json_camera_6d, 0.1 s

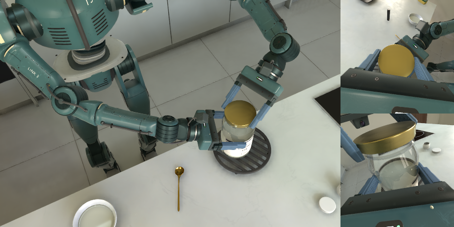R 195 48 946, 98 2 22, 11 80 -59, 93. L 187 2 877, -53 83 18, -69 -54 47, 84. Camera 920, -8 -58 -81
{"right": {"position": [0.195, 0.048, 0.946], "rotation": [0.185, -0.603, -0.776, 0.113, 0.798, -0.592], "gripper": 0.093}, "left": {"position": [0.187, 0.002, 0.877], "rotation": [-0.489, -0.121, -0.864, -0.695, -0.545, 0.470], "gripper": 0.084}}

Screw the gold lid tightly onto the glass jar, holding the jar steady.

{"right": {"position": [0.193, 0.048, 0.946], "rotation": [0.183, -0.609, -0.772, 0.128, 0.793, -0.596], "gripper": 0.083}, "left": {"position": [0.188, 0.002, 0.879], "rotation": [-0.505, -0.127, -0.854, -0.666, -0.572, 0.478], "gripper": 0.077}}
